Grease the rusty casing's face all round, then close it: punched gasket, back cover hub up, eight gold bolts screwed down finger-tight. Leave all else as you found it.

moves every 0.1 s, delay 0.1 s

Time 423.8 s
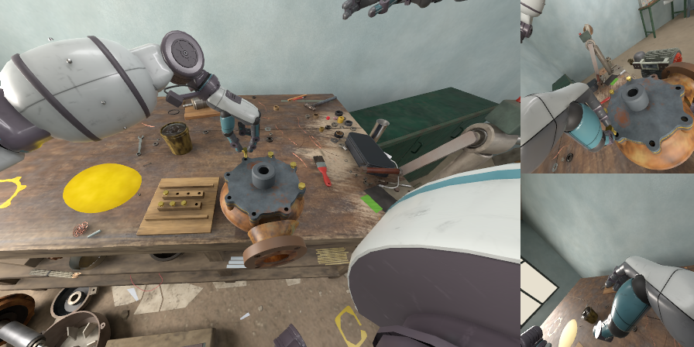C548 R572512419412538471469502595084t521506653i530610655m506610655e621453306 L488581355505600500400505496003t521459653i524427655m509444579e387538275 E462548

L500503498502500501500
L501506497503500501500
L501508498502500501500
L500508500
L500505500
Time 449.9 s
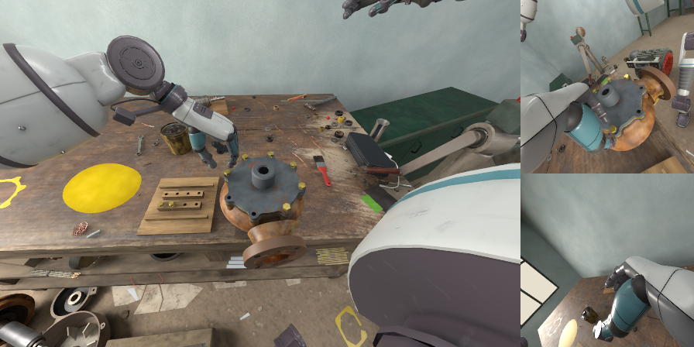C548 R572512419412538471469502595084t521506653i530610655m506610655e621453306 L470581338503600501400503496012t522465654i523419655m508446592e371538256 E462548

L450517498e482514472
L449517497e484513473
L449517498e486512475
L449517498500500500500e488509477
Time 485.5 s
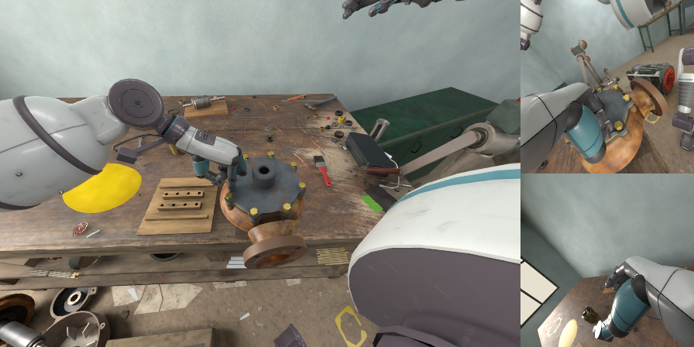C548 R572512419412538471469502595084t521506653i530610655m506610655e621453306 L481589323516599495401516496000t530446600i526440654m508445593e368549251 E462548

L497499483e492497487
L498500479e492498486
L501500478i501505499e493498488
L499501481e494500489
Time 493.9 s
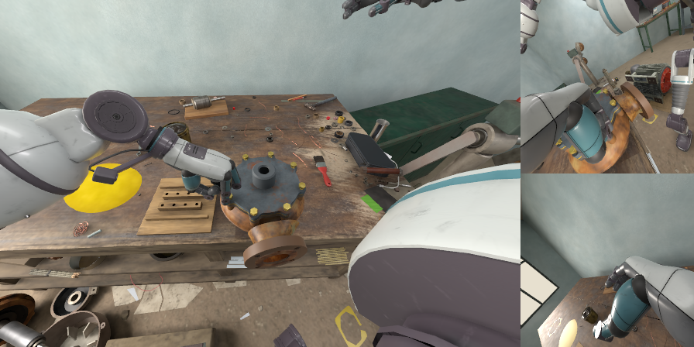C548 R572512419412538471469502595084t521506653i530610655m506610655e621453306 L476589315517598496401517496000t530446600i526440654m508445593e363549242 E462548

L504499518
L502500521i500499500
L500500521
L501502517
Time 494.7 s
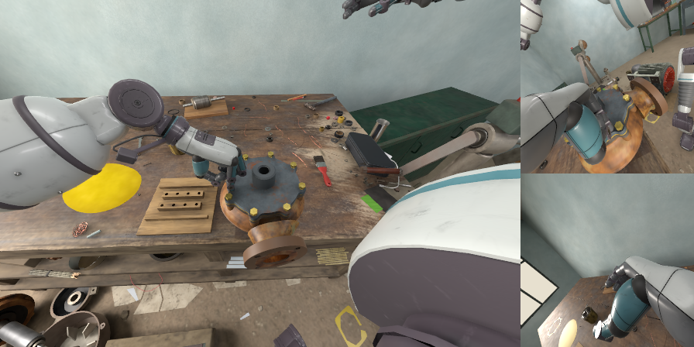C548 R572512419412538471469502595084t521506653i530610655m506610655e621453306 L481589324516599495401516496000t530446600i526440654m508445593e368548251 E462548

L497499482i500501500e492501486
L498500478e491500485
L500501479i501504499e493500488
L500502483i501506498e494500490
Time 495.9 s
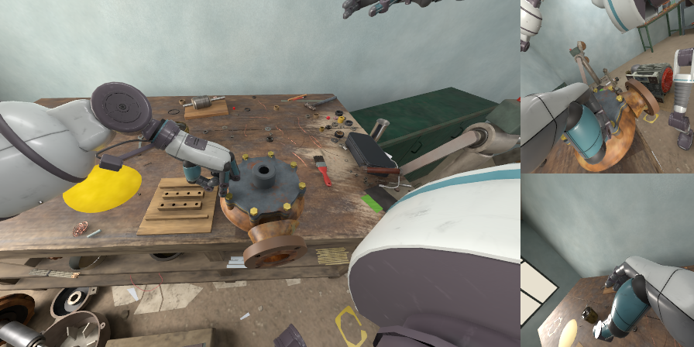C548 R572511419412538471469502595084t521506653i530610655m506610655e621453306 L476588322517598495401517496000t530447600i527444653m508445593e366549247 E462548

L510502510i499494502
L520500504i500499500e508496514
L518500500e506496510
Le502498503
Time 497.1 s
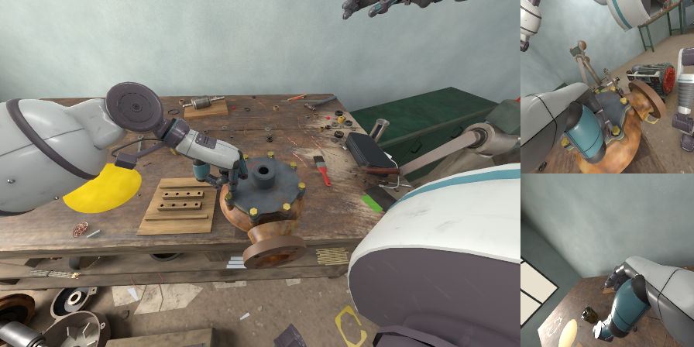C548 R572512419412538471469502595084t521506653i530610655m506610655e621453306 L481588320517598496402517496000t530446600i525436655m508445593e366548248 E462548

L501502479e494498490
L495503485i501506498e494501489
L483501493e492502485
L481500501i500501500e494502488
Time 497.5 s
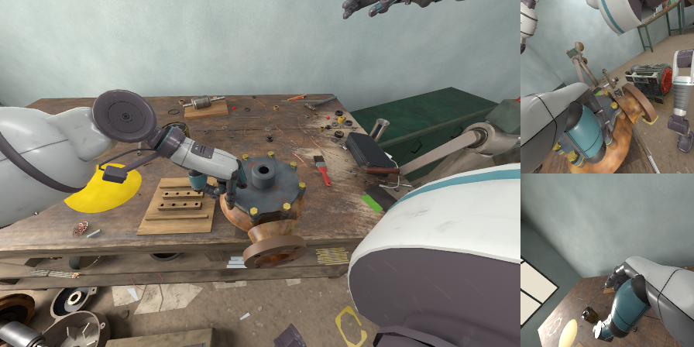C548 R572511419412538471469502595084t521506653i530610655m506610655e621453306 L479589314516599496401516496000t530446600i526441653m508445593e363548243 E462548

L491500509i500499500e500501500
L501500515e506500511
L503500520i500501500e509499516
L500500524i499500500
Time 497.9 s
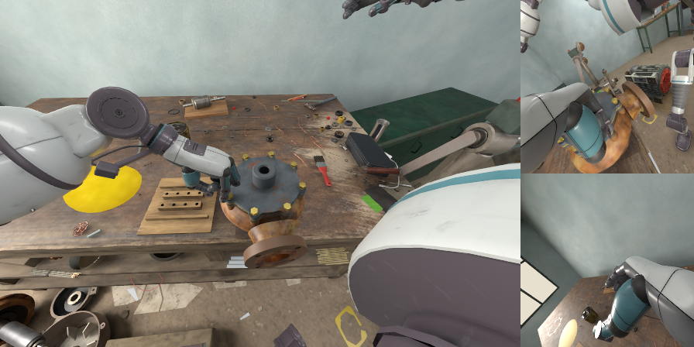C548 R572511419412538471469501595084t521506653i530610655m506610655e621453306 L476589319517598495401517496000t530445600i527445652m508445593e364549245 E462548

L498501521
L504501514i499497501
L516500507
L521500502i500498501
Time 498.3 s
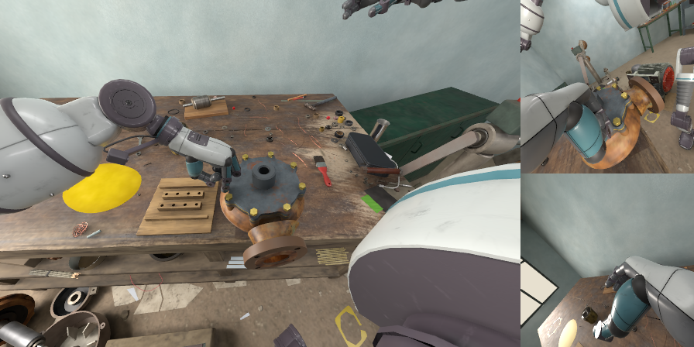C548 R572512419412538471469502595084t521506653i530610655m506610655e621453306 L479589324517598495401517496000t530446600i526443652m508445593e368549250 E462548

L513500499i500499501
Li500501500
Li499500500
L499500501i500499500
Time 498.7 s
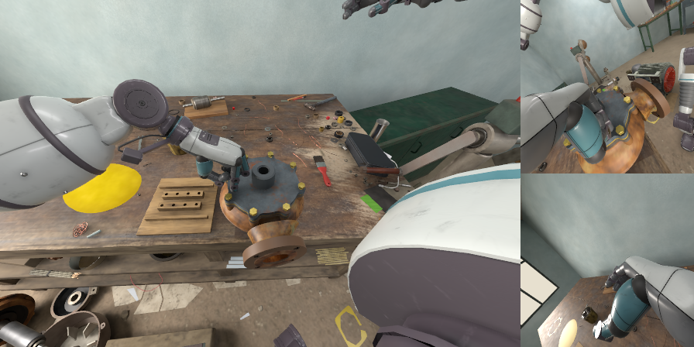C548 R572512419412538471469502595084t521506653i530610655m506610655e621453306 L482589324516599495401516496000t530446600i526441653m508445593e369549252 E462548

L500500500e499498499
L498500495e497496496
L496500488
L496500482
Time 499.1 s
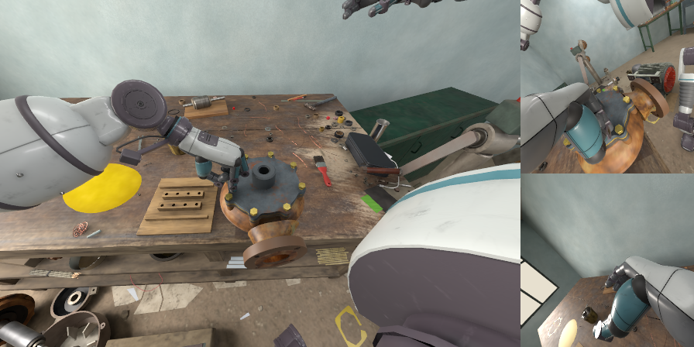C548 R572512419412538471469502595084t521506653i530610655m506610655e621453306 L481589322516599496401516496000t530446600i526440654m508445593e367548250 E462548

L498500478
L501502476i500500501
L501504480i500499500
L491504489i499500500
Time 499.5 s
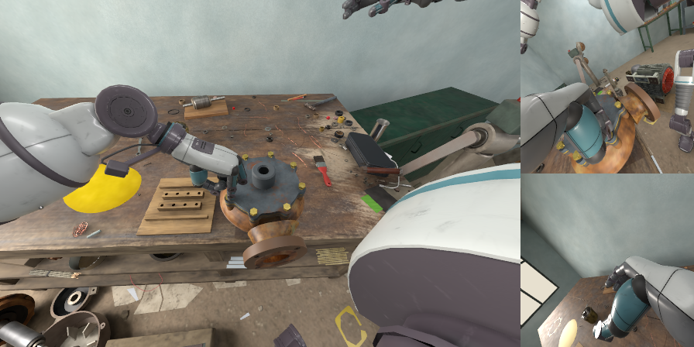C548 R572511419412538471469502595084t521506653i530610655m506610655e621453306 L481589315516599496401516496000t530446600i526440654m508445593e365548245 E462548

L481501498i500501500e492500485
L485500506e497498494
L496499512
L503500517
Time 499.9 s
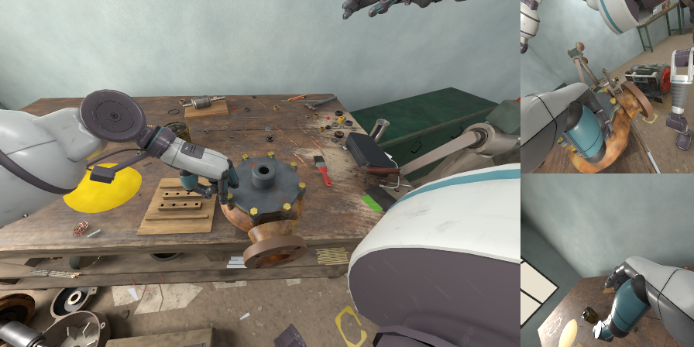C548 R572512419412538471469502595084t521506653i530610655m506610655e621453306 L476589316517598495401517496000t530446600i526441653m508445593e364549243 E462548

L502500522
L498500526i499496501
L500502521i499495502
L511502511i499494502e507498512
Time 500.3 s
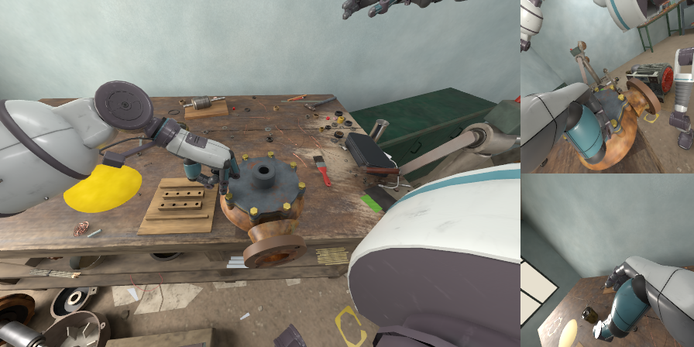C548 R572512419412538471469502595084t521506653i530610655m506610655e621453306 L476589323517598495401517496000t530446600i526441653m508445593e366549247 E462548

L521500504i500498501e508497514
L518499499i499500500e506496511
L508500499i500501500
hold
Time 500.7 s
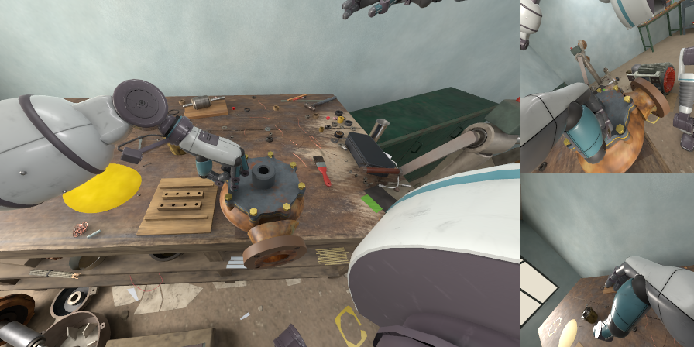C548 R572512419412538471469502595084t521506653i530610655m506610655e621453306 L482589325516599495401516496000t530445600i526440654m508445593e368548252 E462548

hold
L499500500
Li500501500
Li500501500
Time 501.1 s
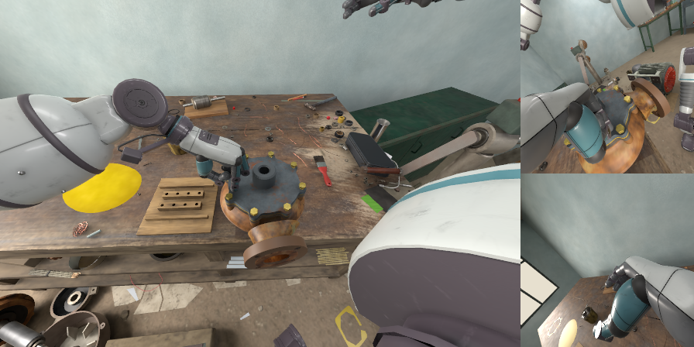C548 R572511419412538471469502595084t521506653i530610655m506610655e621453306 L482589324517599495401516496000t530445600i526440654m508445593e369548252 E462548

L501498500i500501500
L501495501
L500489501
L501486500
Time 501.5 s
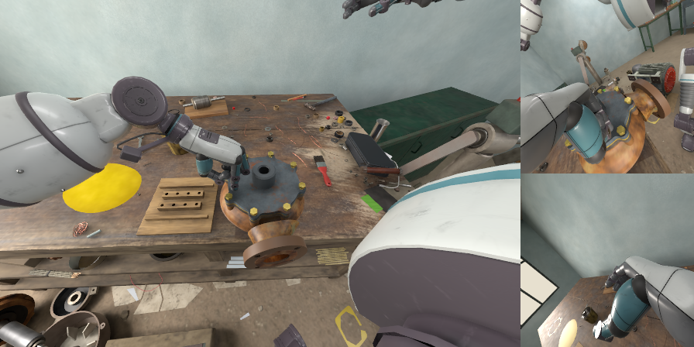C548 R572512419412538471469502595084t521506653i530610655m506610655e621453306 L482587325517598495401516496000t530446600i526440654m508445593e369547252 E462548

L509489494
L519494486e502493504
L531497477e503491506
L537497473e506491509
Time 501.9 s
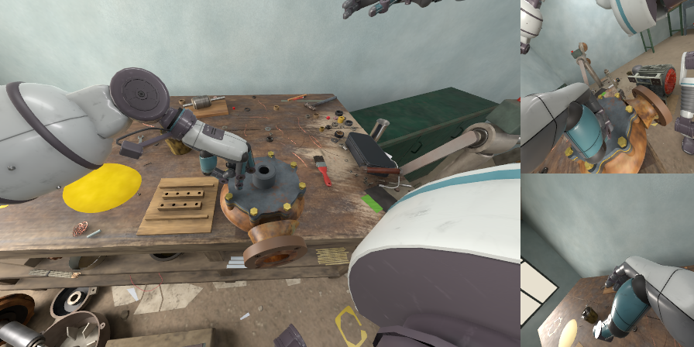C548 R572511419412538471469502595084t521506653i530610655m506610655e621453306 L489583320516599495401516496000t530446600i526440654m508445593e370544254 E462548

L532502476e505496508
L521506484e503500505
L509507493
hold
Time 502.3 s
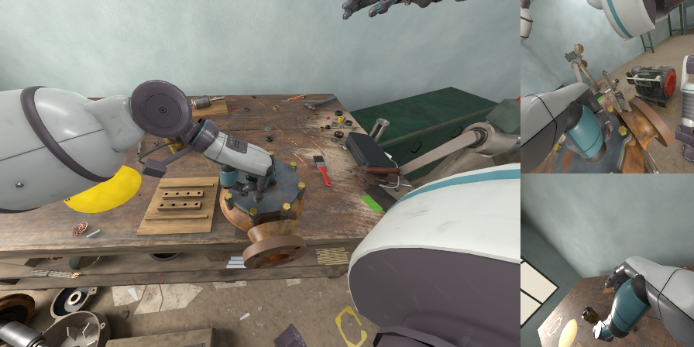C548 R572511419412538471469502595084t521506653i530610655m506610655e621453306 L498585313516599495401516496000t530446600i526440654m508445593e371543256 E462548

hold
hold
hold
L500505500
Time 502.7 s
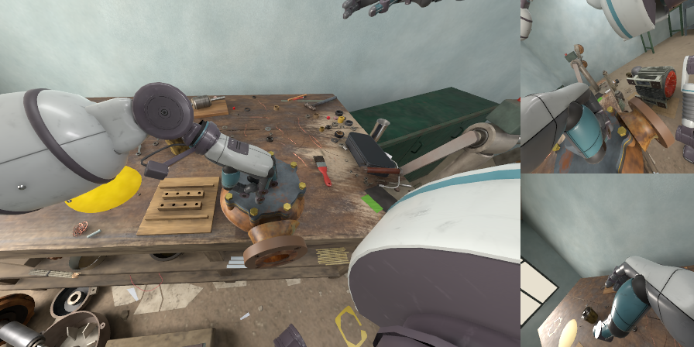C548 R572511419412538471469502595084t521506653i530610655m506610655e621453306 L498585313516599495401516496000t530446600i526440654m508445593e371543256 E462548

L499509501
L499510501
L498507500
L497504494
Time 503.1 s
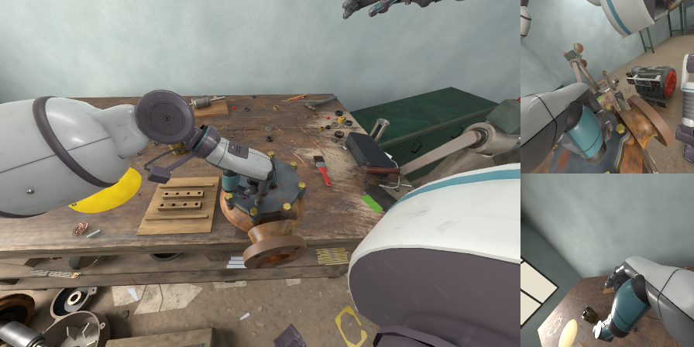C548 R572511419412538471469502595084t521506653i530610655m506610655e621453306 L498588313517599495401516496000t530446600i526440654m508445593e371545256 E462548

L495501488
L496499481
L499500478e492496488
L502500476e494496491
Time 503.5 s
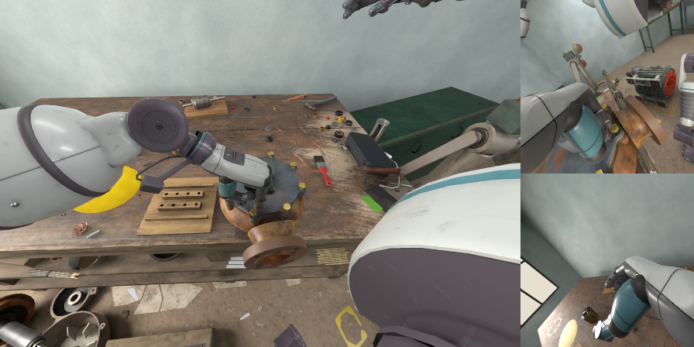C548 R572512419412538471469502595084t521506653i530610655m506610655e621453305 L497588307517598495401517496000t530446600i525433656m508445593e368545251 E462548

L499500480i501507498e494497491
L488500489i501507498e492501487
L479500497e489502482
L484500506i500501500e495503491
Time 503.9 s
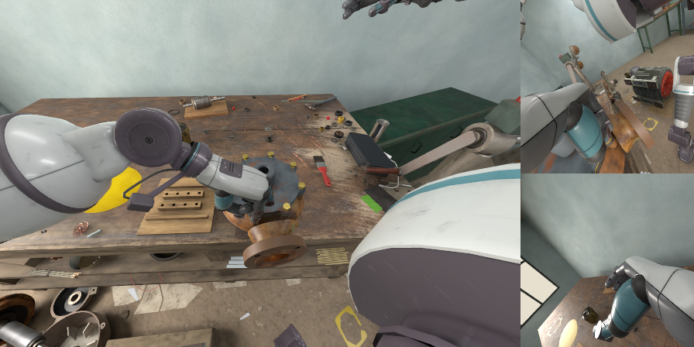C548 R572511419412538471469502595084t521506653i530610655m506610655e621453306 L493588302517599496401516496000t530446600i526441654m508445593e365545247 E462548

L497501512e502502504
L504500518e508501513
L503500521e508501513
L500499522i499496501e507501511
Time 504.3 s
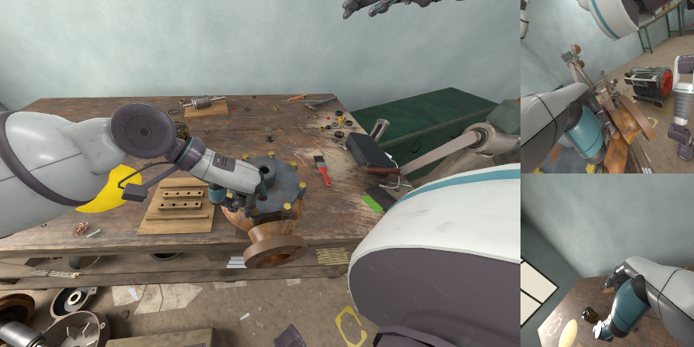C548 R572511419412538471469502595084t521506653i530610655m506610655e621453306 L492588308517599495401516496000t530447600i527445652m508445593e367546249 E462548

L501501517e505500509
L511500510i499496501e508498513
L521500503e510497516
L516499495e506497509
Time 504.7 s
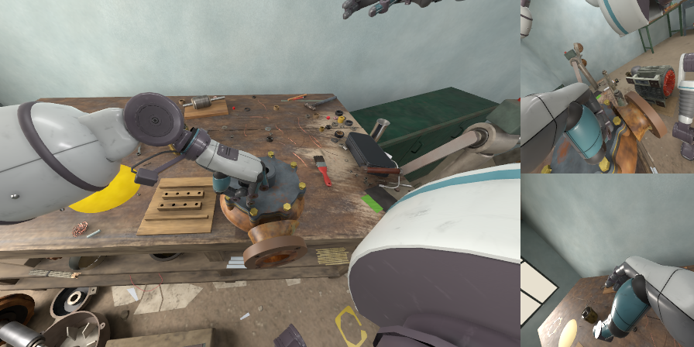C548 R572512419412538471469502595084t521506653i530610655m506610655e621453306 L496588313517598495401516496000t530447600i526441653m508445593e370546254 E462548

L503500488e498499496
L496500482e492500488
L498501478e492499488
L501501476i501504499e493499490
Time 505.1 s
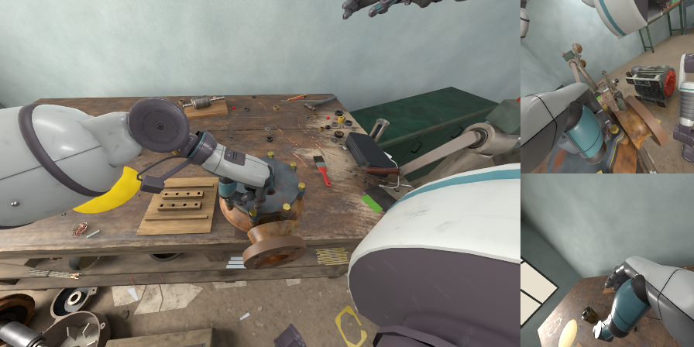C548 R572512419412538471469502595084t521506653i530610655m506610655e621453305 L497588307517599495401516496000t530446600i525434655m508445593e368545252 E462548

L499500480i501508498e493499490
L488500489e492501486
L479500498e490504482
L484500506i500501500e494503490
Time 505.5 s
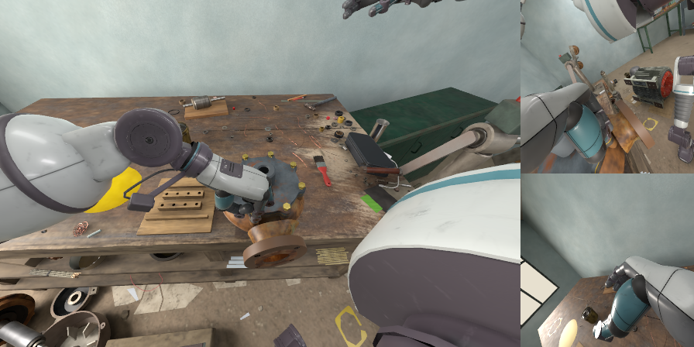C548 R572512419412538471469502595084t521506653i530610655m506610655e621454306 L493589302516599496401516496000t530446600i526441654m508445593e365545247 E462548

L496501512i500499500e502502504
L503500518e508501513
L502500521e508500513
L500500521i499498501e507500511
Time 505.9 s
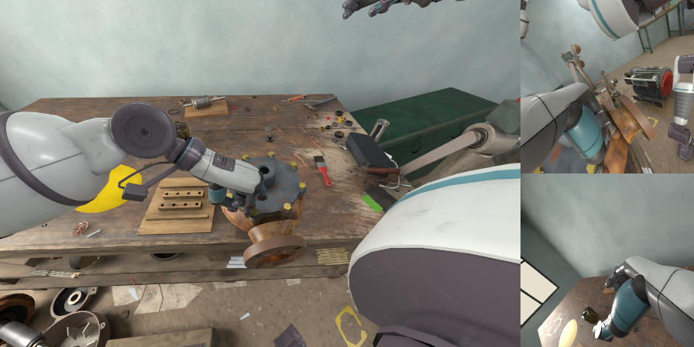C548 R572512419412538471469502595084t521506653i530610655m506610655e621453306 L492589308517598495401516496000t530447600i527444652m508445593e367546249 E462548

L501500517e505499509
L512499510i499496501
L521500503i500499500
L516500495
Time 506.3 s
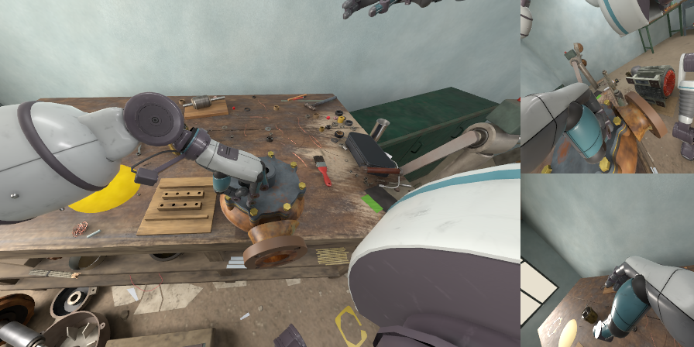C548 R572511419412538471469502595084t521506653i530610655m506610655e621453306 L496588313517598495401516496000t530446600i526440653m508445593e370545254 E462548

L503500488i500501500
L496500482i500502500
L498500478i500501500e492498488
L501501477i501504499e495497491
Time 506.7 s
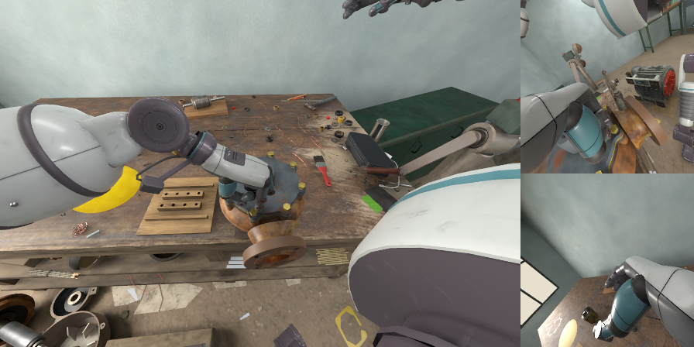C548 R572512419412538471469502595084t521506653i530610655m506610655e621453305 L497588307517599495401516496000t530445600i524432656m508445593e368545252 E462548

L500500482i501505499e495497492
L489500490i501506498e491501486
L479501497i500504499e490504482
L484500506i500502499e494504490
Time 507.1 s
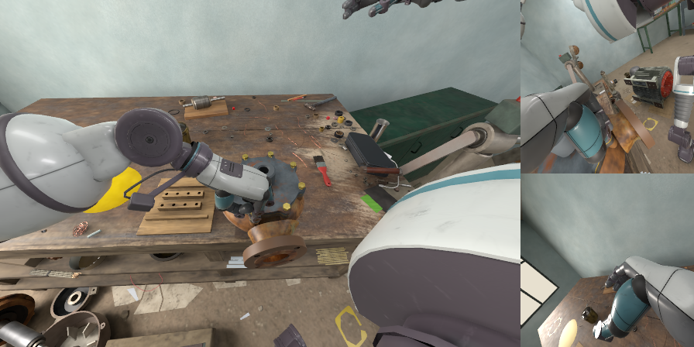C548 R572512419412538471469502595084t521506653i530610655m506610655e621453306 L493589302516599496401516496000t530446600i526440654m508445593e365545247 E462548

L496500512e502501504
L504500518e507501513
L503500521e508500513
L500500521e506501510
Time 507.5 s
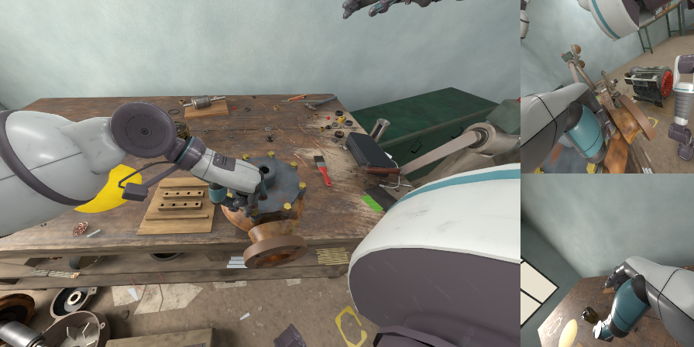C548 R572511419412538471469502595084t521506653i530610655m506610655e621453306 L492588308517598495401516496000t530445600i527446651m508445593e367546250 E462548

L499501516e505501508
L510500509i499495502e508500512
L520499503e510497516
L516500495i500499500e506497509
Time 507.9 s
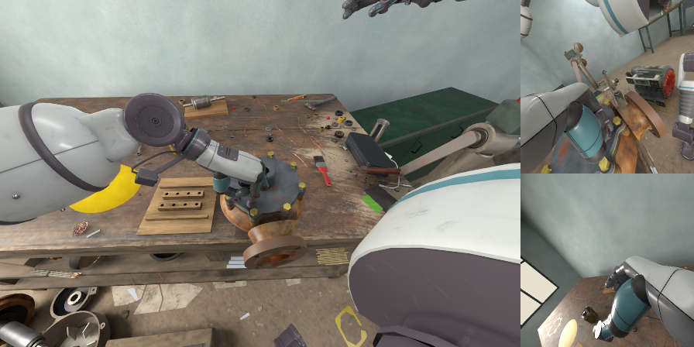C548 R572512419412538471469502595084t521506653i530610655m506610655e621453306 L496589313517598495401516496000t530445600i526440654m508445593e370546254 E462548

L504501489i500501500e497498496
L497500482i500502500e492499488
L498500478i500497501e492499488
L500501477i501503499e495499491
